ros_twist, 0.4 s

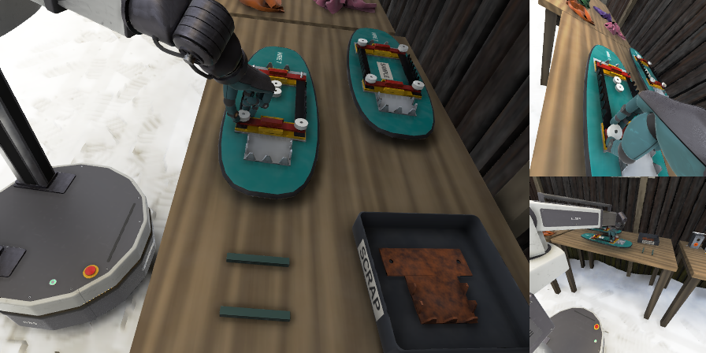R 650 -85 918, -2 0 -100, 60 80 -1, 19, tips 15 30 122, 23 63 123, 7 65 123, -8 28 68, -17 30 59. Base. Camera 705 -640 1338, 1 68 -73, 99 10 10

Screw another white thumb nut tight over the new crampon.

twist: {linear: {x: 0.001, y: 0.000, z: 0.000}, angular: {x: -0.01, y: 0.00, z: -2.10}}
gripper: {position: 0.005}
thumb: {thumb_x: 0.000, thumb_y: 0.000, thumb_z: 0.000}
index: {index_x: 0.000, index_y: 0.000, index_z: 0.000}
middle: {middle_x: 0.000, middle_y: 0.000, middle_z: 0.000}
ring: {ring_x: 0.000, ring_y: 0.000, ring_z: -0.004}
little: {little_x: -0.001, little_y: 0.002, little_z: -0.003}
cmd_vel: {linear: {x: 0.000, y: 0.000}, angular: {z: 0.000}}
